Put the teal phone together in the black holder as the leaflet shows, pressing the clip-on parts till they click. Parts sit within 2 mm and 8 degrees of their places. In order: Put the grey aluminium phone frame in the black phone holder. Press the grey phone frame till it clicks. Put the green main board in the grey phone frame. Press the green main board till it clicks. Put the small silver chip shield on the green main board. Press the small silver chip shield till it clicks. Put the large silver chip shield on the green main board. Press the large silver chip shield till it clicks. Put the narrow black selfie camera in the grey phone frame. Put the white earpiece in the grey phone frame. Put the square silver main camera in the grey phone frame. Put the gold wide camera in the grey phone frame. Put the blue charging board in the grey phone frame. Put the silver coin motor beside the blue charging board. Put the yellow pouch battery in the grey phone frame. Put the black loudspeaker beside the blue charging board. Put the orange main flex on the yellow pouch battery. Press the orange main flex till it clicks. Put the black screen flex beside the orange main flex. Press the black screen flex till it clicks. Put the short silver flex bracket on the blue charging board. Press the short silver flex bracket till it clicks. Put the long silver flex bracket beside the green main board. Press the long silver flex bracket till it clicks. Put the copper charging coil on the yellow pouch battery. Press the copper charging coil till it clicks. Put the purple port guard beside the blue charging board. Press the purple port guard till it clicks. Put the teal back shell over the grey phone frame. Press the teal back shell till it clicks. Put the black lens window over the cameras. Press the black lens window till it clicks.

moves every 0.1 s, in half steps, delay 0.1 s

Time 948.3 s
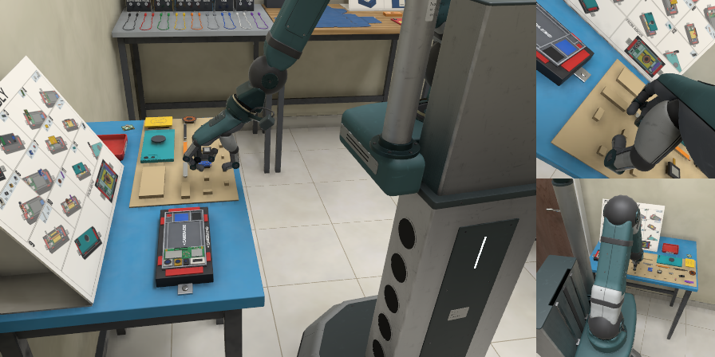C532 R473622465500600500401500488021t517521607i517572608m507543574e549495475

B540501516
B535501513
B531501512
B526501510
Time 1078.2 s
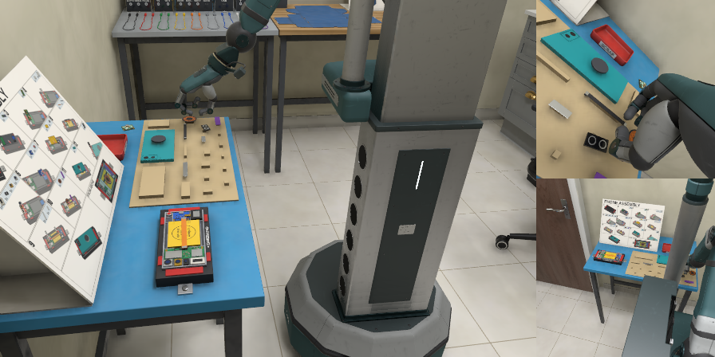C532 R455622533496600500401496486005t518533606i518562608m506543574e538500548

hold
hold
hold
R488510486500498500500 B500500500
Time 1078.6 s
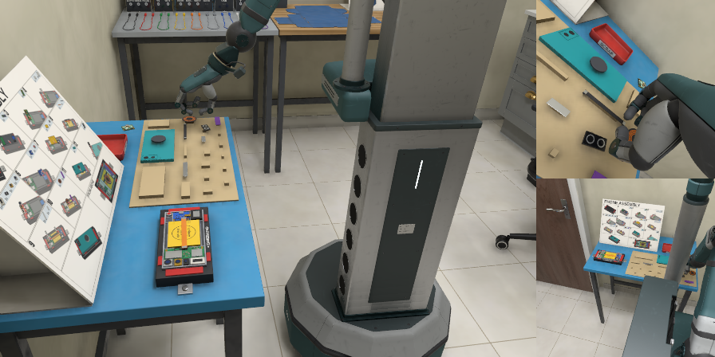C532 R455621533496600500401496486005t518533606i518562608m506543574e538500548

R473520471500496500500
R467532465498496499500
R468534467498496499500
R480528477
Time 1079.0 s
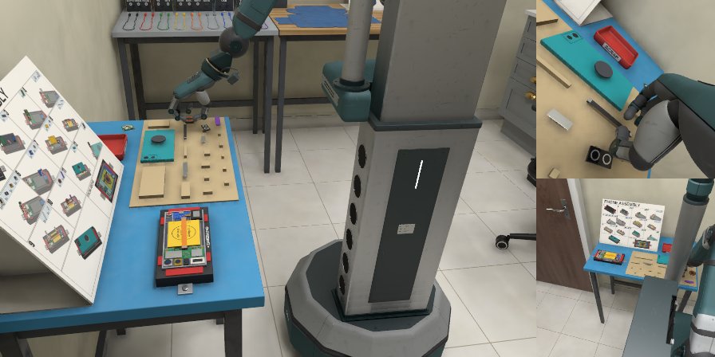C532 R450625528497600499401496484005t518533606i518562608m506543574e534505546

R492520491
R499510497499500502500
R500504500
hold
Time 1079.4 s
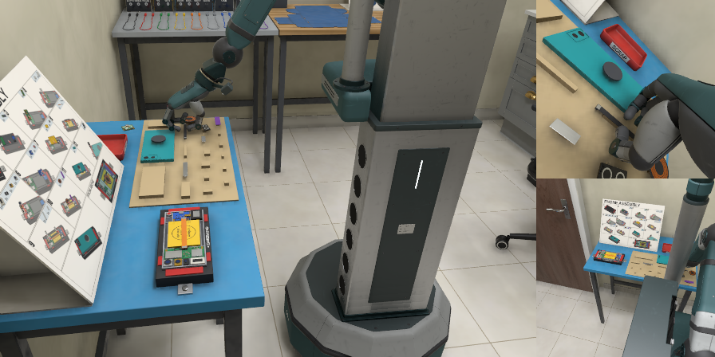C532 R448630525496600499402496483005t518533606i518562608m506543574e530509544

hold
hold
Rt500504500i501496500
hold
Ri500496500
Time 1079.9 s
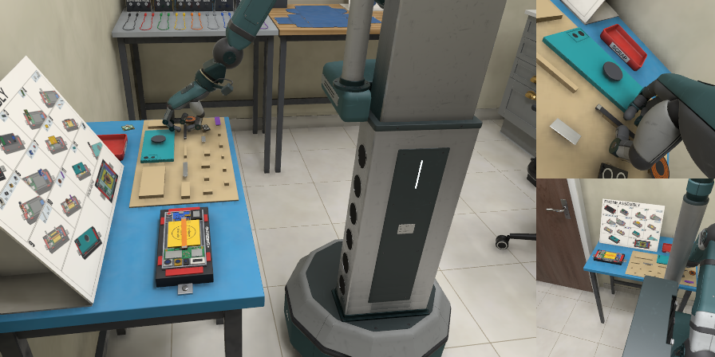C532 R448630525496600499402496483002t518535606i518561608m506543574e530509544

Ri500496500
Rt500496500i500496500
Ri501496500
Ri501495499
